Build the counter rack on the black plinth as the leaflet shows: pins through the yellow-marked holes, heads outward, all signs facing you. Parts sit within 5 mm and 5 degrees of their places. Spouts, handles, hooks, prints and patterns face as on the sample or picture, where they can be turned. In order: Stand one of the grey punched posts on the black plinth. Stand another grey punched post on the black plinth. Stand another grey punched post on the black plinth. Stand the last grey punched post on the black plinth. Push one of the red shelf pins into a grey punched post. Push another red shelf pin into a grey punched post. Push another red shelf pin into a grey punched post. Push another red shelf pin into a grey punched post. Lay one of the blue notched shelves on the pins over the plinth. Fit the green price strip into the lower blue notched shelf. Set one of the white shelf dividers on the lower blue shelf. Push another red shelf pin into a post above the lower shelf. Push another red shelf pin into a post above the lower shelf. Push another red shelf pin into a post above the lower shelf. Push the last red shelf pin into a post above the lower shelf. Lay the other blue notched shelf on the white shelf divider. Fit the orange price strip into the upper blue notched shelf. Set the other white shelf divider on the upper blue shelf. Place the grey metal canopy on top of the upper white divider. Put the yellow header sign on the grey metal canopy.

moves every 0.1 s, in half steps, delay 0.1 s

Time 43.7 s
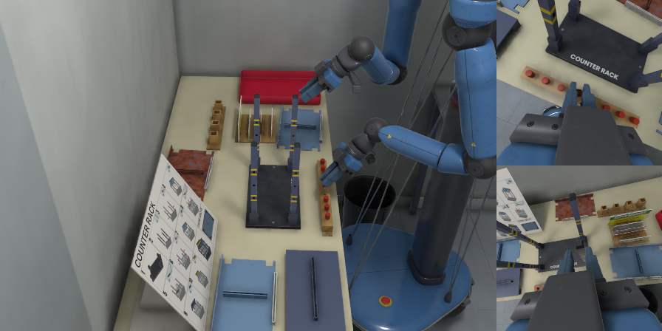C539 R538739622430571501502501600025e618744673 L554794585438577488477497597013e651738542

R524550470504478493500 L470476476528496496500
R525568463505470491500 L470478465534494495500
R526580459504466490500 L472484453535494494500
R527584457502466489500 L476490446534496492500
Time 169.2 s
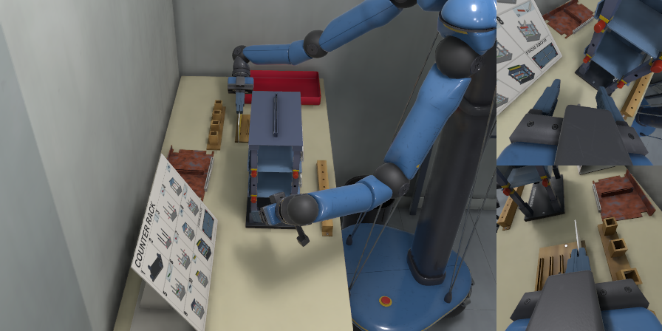C539 R487794685497557418400500504002e556734700 L508776533466566567588499547071e592753539

R500450482
R502432462499500501500
R505424443499500504500
R506420430
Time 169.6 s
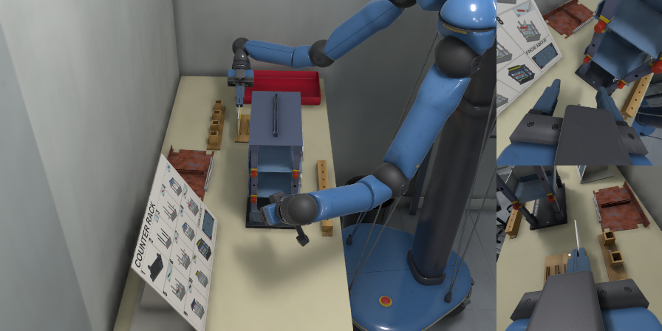C539 R487783680496558418400499504002e561740696 L508775533466566567588499547071e592753539

R504420426497500503500
R506422425497500503500
R506422425497500503500
R506422425497500503500
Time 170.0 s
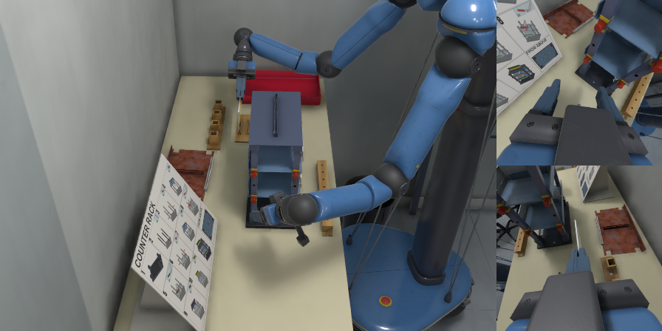C539 R488763661494557418400496505002e566747686 L508776533466566567588499547071e592753539

R506422425497500503500
R506422425497500503500
R506422427499498504500
R506422427
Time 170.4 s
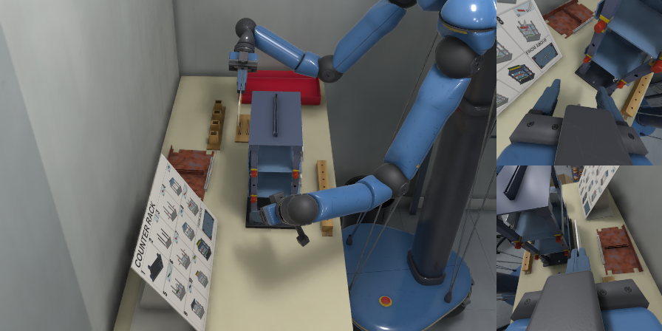C539 R489748646493556418400494505002e566747681 L508775533466566567588499547071e592753539

R506422427499498501500
R507420429499498501500
R511422427
R514424424499498501500
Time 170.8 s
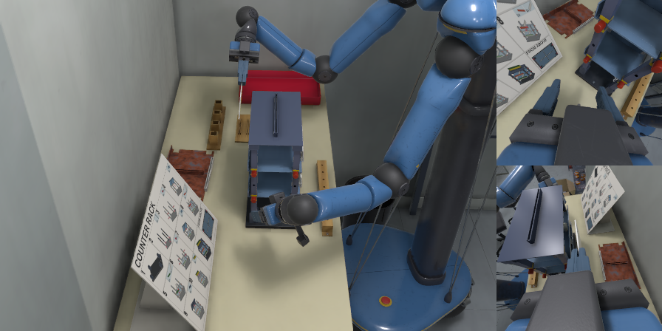C539 R491730630493556418400492503002e561744675 L508776533466566567588499547071e592753539

R520428424
R527432422
R538444421499500499500
R551458419498500496500
